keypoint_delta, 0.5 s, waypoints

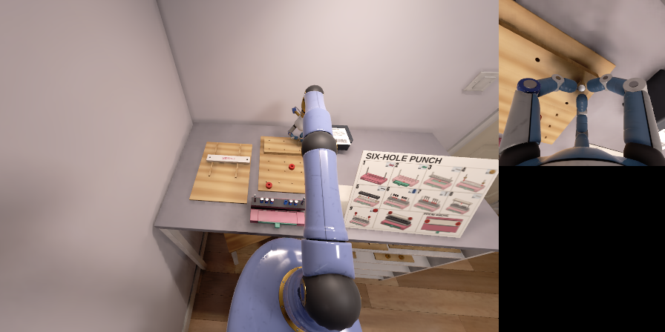R 253 659 691, 0 100 5, 100 0 -7, 18, tips 0 -17 132, 15 8 132, -15 9 132. Base. Head 5 52. Camera 704, 0 78 62, 100 0 0

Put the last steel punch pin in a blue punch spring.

R500509500508499500492499501t500505500i496498500m504498500 E500499
